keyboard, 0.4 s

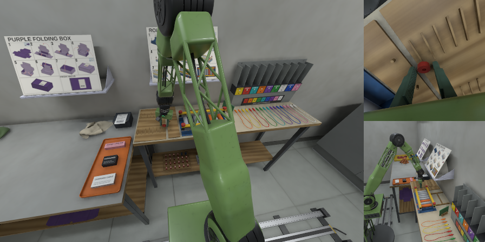R -130 619 650, -10 99 3, -99 -10 14, 39. Base. Camera 627, 0 66 75, 100 0 0

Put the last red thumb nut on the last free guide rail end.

> x21
